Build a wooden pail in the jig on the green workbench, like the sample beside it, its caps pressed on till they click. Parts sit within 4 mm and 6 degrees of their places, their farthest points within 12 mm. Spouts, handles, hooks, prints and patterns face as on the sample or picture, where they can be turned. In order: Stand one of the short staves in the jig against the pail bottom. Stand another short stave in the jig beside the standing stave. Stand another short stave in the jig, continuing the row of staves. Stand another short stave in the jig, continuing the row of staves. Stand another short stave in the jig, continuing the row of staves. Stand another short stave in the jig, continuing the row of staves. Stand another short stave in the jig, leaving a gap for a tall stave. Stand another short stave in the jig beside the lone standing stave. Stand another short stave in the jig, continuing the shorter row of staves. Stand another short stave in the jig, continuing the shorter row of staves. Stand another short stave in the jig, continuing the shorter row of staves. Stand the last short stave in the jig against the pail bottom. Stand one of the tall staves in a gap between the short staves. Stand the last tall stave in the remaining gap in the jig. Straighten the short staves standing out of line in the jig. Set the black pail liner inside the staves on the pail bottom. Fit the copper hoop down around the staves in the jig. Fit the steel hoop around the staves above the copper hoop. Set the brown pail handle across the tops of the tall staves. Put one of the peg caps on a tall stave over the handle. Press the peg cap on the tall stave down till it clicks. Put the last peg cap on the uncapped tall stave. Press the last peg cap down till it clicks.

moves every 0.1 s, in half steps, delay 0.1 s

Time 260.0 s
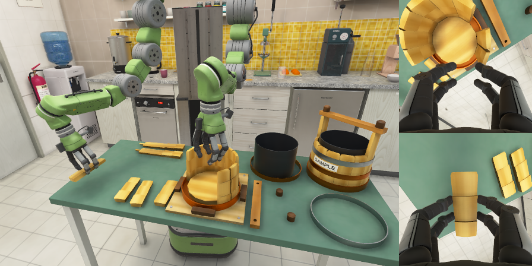C525 R390619434531595498575474439038t518472646i518527646m482527646r482473646e419554495 L503592405496600499563502422034t519525647i518475647m482475647r482525647e530546477

R623480493524548441500e505494497 L418490555507450515500
R623480493530544440500e507494494 L418490555509450514500
R625482493534542439500 L416488553509450514500
R625484491538538440500 L419490553511452514500
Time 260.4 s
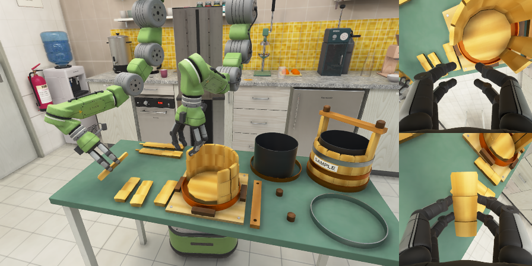C525 R416615432565576496537464414038t518472646i518527646m482527646r482473646e421553495 L485590416486599500586512450034t519525647i518475647m482475647r482525647e526549482

R625482493540534440500 L427490549511454514500
R617482493539528444500 L438490542511460512500
R603486496536520451500 L450492536508468508500
R581488496530514461500 L464494524506478507500
